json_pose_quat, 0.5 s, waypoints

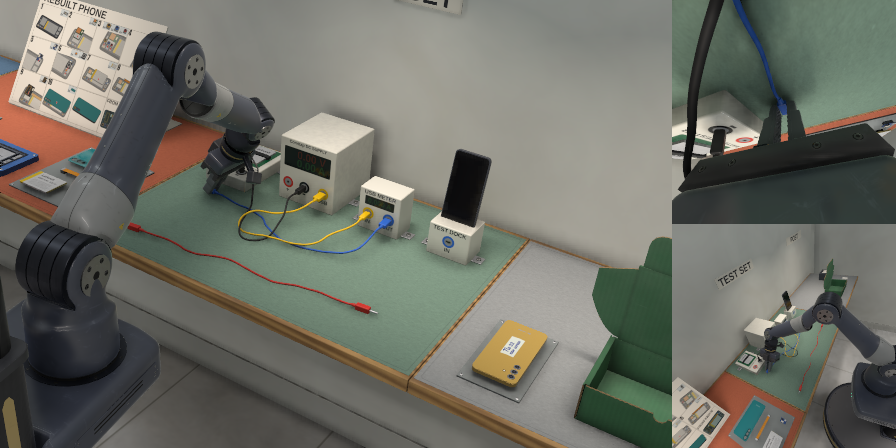R 642 86 18, 10 49 -87, -98 20 0, 12. Base. Camera -783 -755 910, 80 31 -51, 39 -92 7
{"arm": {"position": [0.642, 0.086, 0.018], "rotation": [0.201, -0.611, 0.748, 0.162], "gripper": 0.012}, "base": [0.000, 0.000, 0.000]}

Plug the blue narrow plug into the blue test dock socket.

{"arm": {"position": [0.559, 0.052, 0.054], "rotation": [0.214, -0.554, 0.792, 0.145], "gripper": 0.000}}
